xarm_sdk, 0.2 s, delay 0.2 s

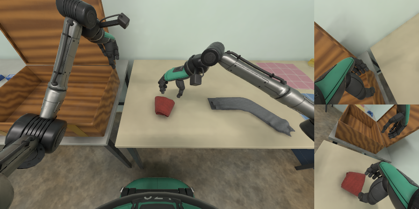R 484 -56 914, 0 -1 -100, 42 91 -1, 55, tips 15 12 124, 21 82 126, 4 82 125, -13 82 121, -28 85 109. L 585 186 1004, 0 0 -100, -100 -6 0, 51, tips 15 -14 124, 21 -79 125, 4 -80 125, -12 -80 121, -27 -82 109. Base. Head 0 45. Camera 136 5 1284, 61 0 -79, 0 -100 0
right.set_servo_cartesian([484.5, -56.2, 914.0, -179.6, 0.2, 155.1])
right.set_gripper_position(488)
right.move_thumb(14.6, 11.9, 124.3)
right.move_index(20.9, 81.7, 125.6)
right.move_middle(4.1, 82.4, 125.1)
right.move_ring(-12.5, 82.5, 121.4)
right.move_little(-27.9, 84.6, 109.4)
left.set_servo_cartesian([584.5, 185.6, 1004.5, 179.8, 0.1, -86.4])
left.set_gripper_position(448)
left.move_thumb(15.4, -13.9, 124.3)
left.move_index(21.0, -79.3, 125.1)
left.move_middle(3.9, -79.9, 125.3)
left.move_ring(-12.5, -79.8, 121.4)
left.move_little(-27.3, -81.8, 109.4)
base.move(0.0, 0.0, 0.0)
head.move(0.1, 45.0)

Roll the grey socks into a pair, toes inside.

right.set_servo_cartesian([484.6, -59.6, 913.7, -179.8, 0.1, 155.1])
right.set_gripper_position(489)
right.move_thumb(14.7, 11.7, 124.3)
right.move_index(20.9, 81.9, 125.6)
right.move_middle(4.1, 82.5, 125.1)
right.move_ring(-12.5, 82.6, 121.5)
right.move_little(-27.8, 84.6, 109.4)
left.set_servo_cartesian([584.5, 181.9, 1005.1, 179.8, 0.3, -86.4])
left.move_thumb(15.2, -13.5, 124.4)
left.move_index(21.1, -79.8, 125.4)
left.move_middle(4.0, -80.6, 124.9)
left.move_little(-27.2, -82.0, 109.3)
base.move(0.0, -62.5, 0.0)
